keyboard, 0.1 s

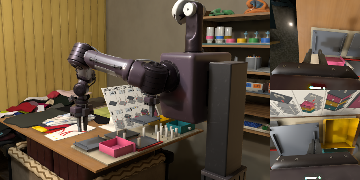R 110 457 1753, 0 100 0, 68 0 73, 3. L -268 437 1391, 0 100 0, 72 0 69, 22. Base. Camera 554, 0 17 99, 100 0 0

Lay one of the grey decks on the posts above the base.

R> r6 s14 x3
